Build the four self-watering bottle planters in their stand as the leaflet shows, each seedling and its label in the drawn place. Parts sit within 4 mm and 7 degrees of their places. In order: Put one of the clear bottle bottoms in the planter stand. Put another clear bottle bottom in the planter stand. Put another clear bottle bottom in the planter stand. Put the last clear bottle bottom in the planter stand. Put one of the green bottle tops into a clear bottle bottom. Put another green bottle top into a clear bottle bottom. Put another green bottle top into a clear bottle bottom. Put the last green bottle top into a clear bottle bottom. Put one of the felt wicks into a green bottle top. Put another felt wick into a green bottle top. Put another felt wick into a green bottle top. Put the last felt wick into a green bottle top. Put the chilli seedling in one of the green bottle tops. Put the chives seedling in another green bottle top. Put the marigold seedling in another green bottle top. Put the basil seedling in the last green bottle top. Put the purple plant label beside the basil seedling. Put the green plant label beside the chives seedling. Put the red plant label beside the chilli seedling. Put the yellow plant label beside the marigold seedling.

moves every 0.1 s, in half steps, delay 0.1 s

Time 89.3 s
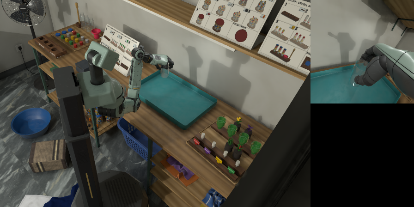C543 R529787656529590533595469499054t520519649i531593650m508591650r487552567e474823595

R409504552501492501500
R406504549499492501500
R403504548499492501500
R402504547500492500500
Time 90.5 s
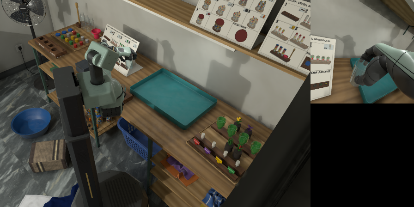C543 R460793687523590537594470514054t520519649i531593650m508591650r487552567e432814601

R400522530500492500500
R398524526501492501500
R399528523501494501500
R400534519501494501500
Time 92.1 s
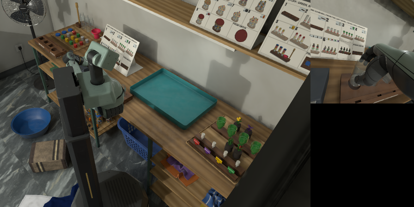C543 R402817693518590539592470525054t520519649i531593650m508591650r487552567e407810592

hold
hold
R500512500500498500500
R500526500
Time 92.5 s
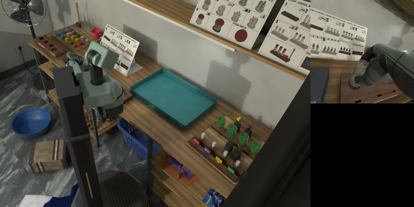C543 R402818693518590539592470526054t520519649i530593650m508591650r487552567e407811592

R501532499
R501530499
R500528500
R500524500
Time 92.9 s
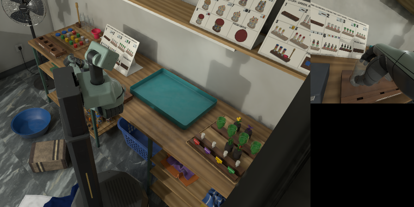C543 R402825693518590540592470526054t520519649i530593650m508591650r487552567e408814590

R500516500
hold
hold
Rt500514498i500493499
Rt500510499i500494499m500496499
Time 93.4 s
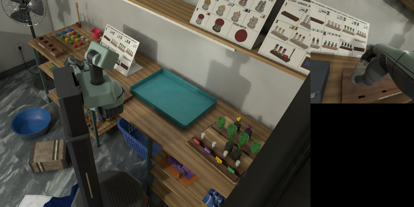C543 R402827693518590540592470526054t520519649i530593650m508591650r487552567e409814590

Rt500503500i500498500m500499500
Rt501500500i499500500m500501500
Rt501500500i499501500
Rt500499500i500501500m500501500
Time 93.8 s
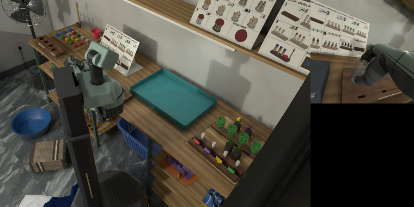C543 R402827693518590540592470526056t520517649i531594650m508592650r487552567e409814590

Ri500501500m500501500
Rt500497500i500503500m500503500
Rt500495500i500506500m500506500r500498504
Rt500496500i500504500m500506500r500497507
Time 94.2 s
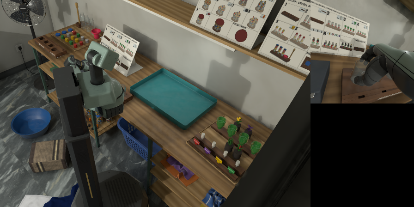C543 R402827693518590540592470526060t520516649i530596650m508594650r487552567e409814590

Rr500497508
Rr500499507
R500494500t499500500r500500505
R501468499r500500504
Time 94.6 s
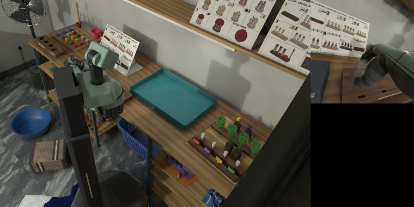C543 R402827693518590540592470526068t520512649i531599650m508599650r487549577e409814590

R506440497t500499500i500502500m500502500
R531428493497500500500
R561428487497502500500
R586442484497502500500
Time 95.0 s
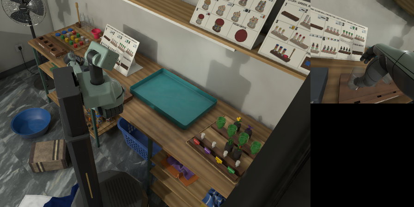C543 R407814692518590539592471526070t520512649i531601650m508601650r487549580e410812593

R597458481496502501500
R604470480
R607476480497502500500
R607484480496502498500
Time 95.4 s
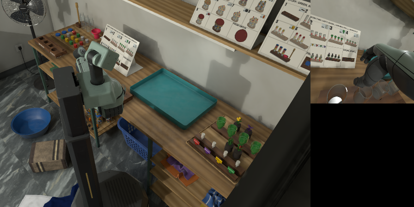C543 R429805688517591537592472526070t520512649i531601650m508601650r487549580e421817594

R607490480496502498500
R607494480496502501500
R607496477496500501500
R609496476497500500500
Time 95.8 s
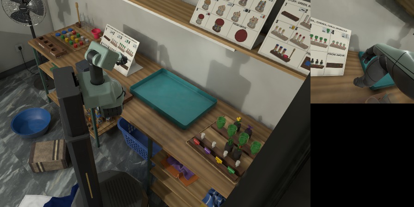C543 R453803683516593534593474526070t520512649i531601650m508601650r487549580e434822595

R607498475497502500500
R606500473497502500500
R607500472496502498500
R606500470494502500500
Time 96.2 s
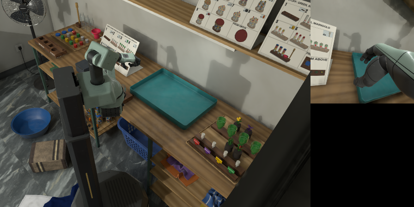C543 R477803678516594531593475527070t520512649i531601650m508601650r487549580e448826594

R603500467496502501500
R603500465497504500500
R603498462497504500500
R601498459
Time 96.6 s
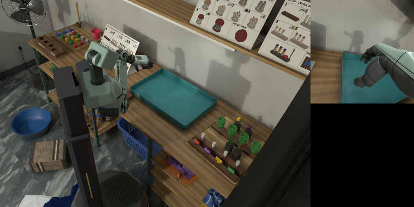C543 R500803670516595528594476526070t520512649i531601650m508601650r487549580e462827593

R601500456497502500500
R601500453496504501500
R600500452496504501500
R597498449497504500500
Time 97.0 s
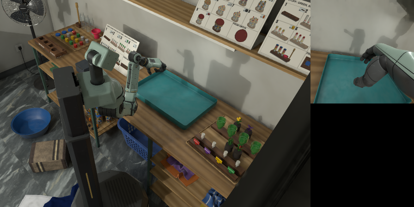C543 R520803662516595526594478525070t520512649i531601650m508601650r487549580e472828590

R594498446497504500500
R591500443497504500500
R592502440497504500500
R590502439496504501500
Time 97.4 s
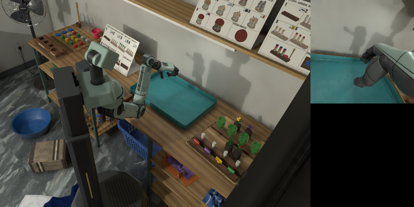C543 R544803648516596523595479523070t520512649i531601650m508601650r487549580e489828583

R589502434496504501500
R586502431497504500500
R578502434497504500500
R547502459
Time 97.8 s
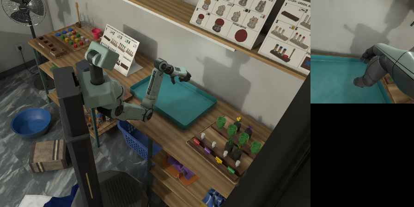C543 R562804635515597520596481522070t520512649i531601650m508601650r487549580e498828578

hold
hold
R497500503
R506500495
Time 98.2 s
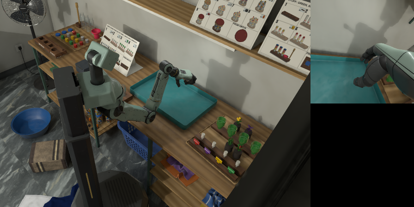C543 R568804630515597519596481521070t520512649i531601650m508601650r487549580e502828575

R535502467497502500500
R566504439
R579504424499504501500
R580506421499504501500
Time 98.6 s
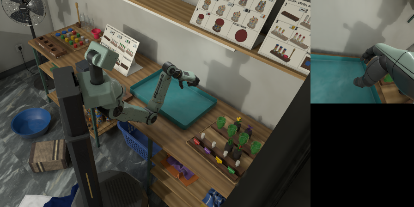C543 R578805621515597517596481520070t520512649i531601650m508601650r487549580e509828568

R577506421496504501500
R574506421
R574506421497504500500
R574506418497504500500
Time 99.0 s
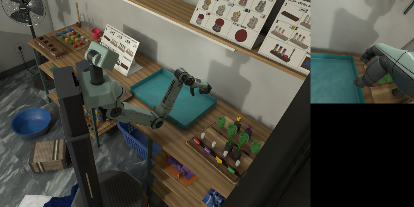C543 R595806604515598514597483518070t520512649i531601650m508601650r487549580e519826558

R573506417497504500500
R571506418497504500500
R568508418496504501500
R570508416
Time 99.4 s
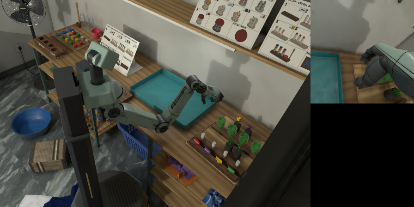C543 R612808585514598511598485516070t520512649i531601650m508601650r487549580e527823547

R570508416497502500500
R569508415497504500500
R567506414497504500500
R566506415496504498500
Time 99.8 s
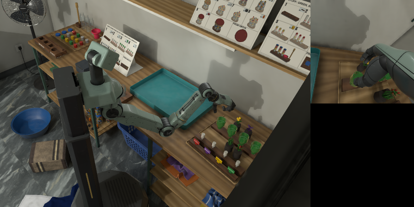C543 R627809566512599509598486514070t520512649i531601650m508601650r487549580e534818537

R567508416496504498500
R567508416497502500500
R567508414497502500500
R567508414496504498500
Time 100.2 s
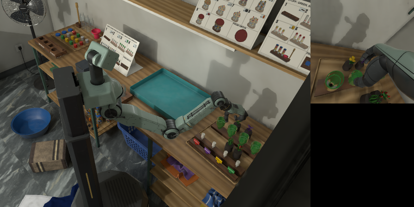C543 R643811547511599506598488513070t520512649i531601650m508601650r487549580e541811527

R567508414496504498500
R566508415497502500500
R564506416497502500500
R561506419496504498500
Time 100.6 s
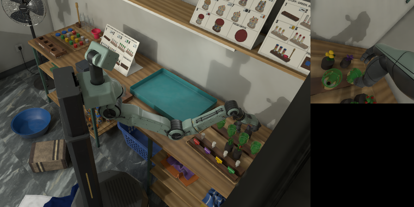C543 R658814528510599503599490511070t520512649i531601650m508601650r487549580e548798517

R551506434
R537504452497502497500
R522500474
hold
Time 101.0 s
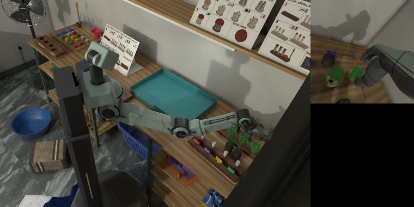C543 R668815514510600501599490510070t520512649i531601650m508601650r487549580e552787511

hold
hold
hold
hold
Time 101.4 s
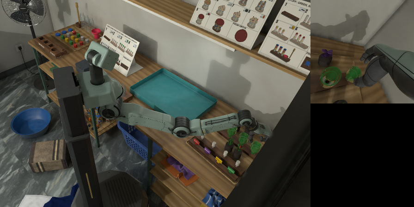C543 R668815514511599501599489510070t520512649i531601650m508601650r487549580e551788511

hold
R500528500
R500554500t500501499m500498500
R499562501500500503500t500504499i500496499m500495500
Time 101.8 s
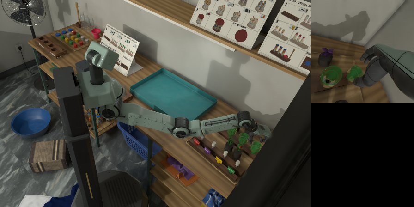C543 R668821514511599501599489510070t520512649i531601650m508601650r487549580e550791512

R500552500t500508500i500493500m500492500
R499532501t500510500i500490500m500490500
Rt500504500i500494500m500495500
Rt499498500i500495500m500499500
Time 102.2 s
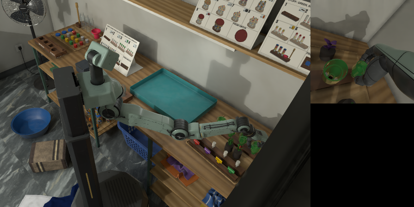C543 R668828514510600501599490510054t520519649i531592650m508592650r487549580e550793512

Rt499500500i500499500m500499500
Rt500507499i500497499m500497499r500500498
Rt501513499i500496499m500494499r500500496
Rt501513498i500494499m500494498
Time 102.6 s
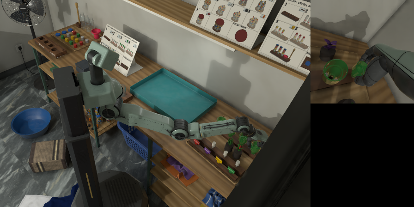C543 R668828514510600501599490510052t519520648i531591650m508592650r487549578e550793512

Ri499493499m500492498r500500496
Rt501512498r500500497
Rt501512499r500500497
Rm500493499r500501497
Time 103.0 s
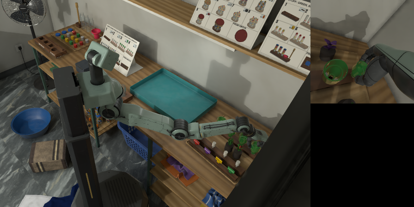C543 R668828514510600501599490510051t520520648i530590650m508590649r487549573e550793512

hold
R500496500r500501497
R500480500
R500460500t501513498r500501497
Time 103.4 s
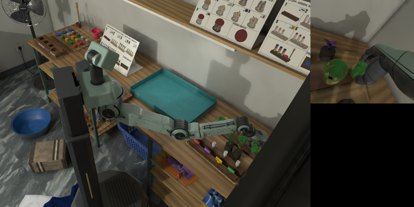C543 R668826514510600501599490510051t520520649i530589649m508590650r487550570e550793512

R498436504
R494420511
R482412528r500501499
R470416544500498500500
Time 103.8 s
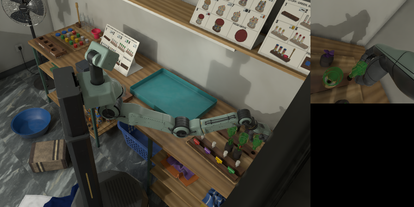C543 R666810517510599501599490510051t520520649i530589649m508590650r487551568e552788513

R459432565500496500500
R450450579499494501500
R446468586500494503500
R444480590500494503500
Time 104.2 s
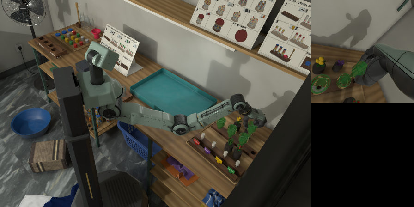C543 R657798530511599501599489513051t520520649i530589649m508590650r487551567e551791519

R441490590500494503500
R440496591500494503500
R440500591500494503500
R440504591500494503500
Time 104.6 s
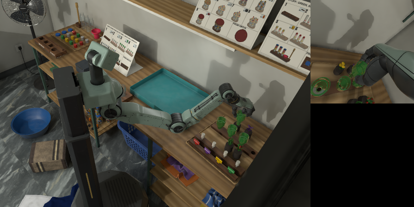C543 R642795553511599502598489517051t520520649i530589649m508590650r487551567e546801533

R438508590500494503500
R437508588501492501500
R437512588501492501500
R437514585500494503500
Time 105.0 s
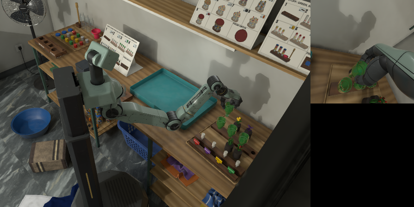C543 R628797572511599503597489522051t520520649i530589649m508590650r487551567e539808543

R443512574499494501500
R457510556
R476506530500498503500
hold
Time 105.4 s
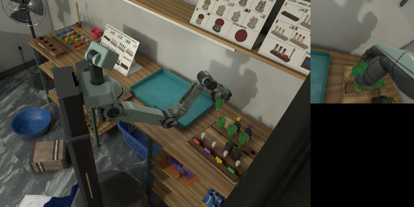C543 R619799584510599502596489525051t520520649i530589649m508590650r487551567e534812551

hold
hold
R481504520500498500500
R461508544500496500500
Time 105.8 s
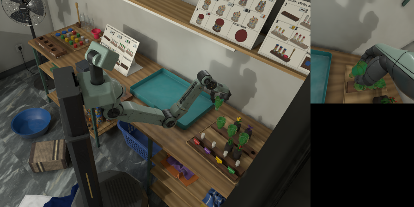C543 R617800586510600502596490525051t520520649i530589649m508590650r487551567e534812552

R447510563500496500500
R439510573500496500500
R435512577500496500500
R435512577500496500500
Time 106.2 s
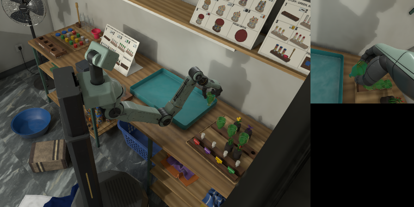C543 R604802601510599503595489528051t520520649i530589649m508590650r487551567e526817560

R432514577499496501500
R432514577500494503500
R433512575501494501500
R431514572500494500500
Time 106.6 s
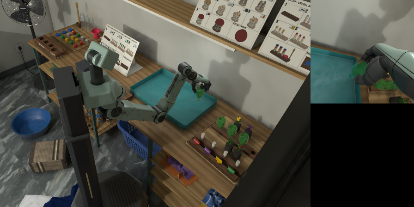C543 R589805618510599503594490532051t520520649i530589649m508590650r487551567e517820570

R431514572500494500500
R429512571500494500500
R428512569500492503500
R429512565500492503500
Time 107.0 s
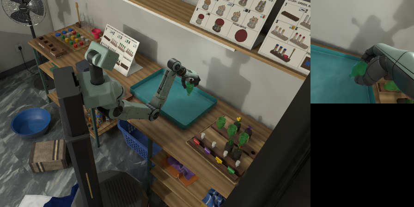C543 R572808634509600504592490537051t520520649i530589649m508590650r487551567e506822578

R443508553500494500500
R457506537
R478502518
hold
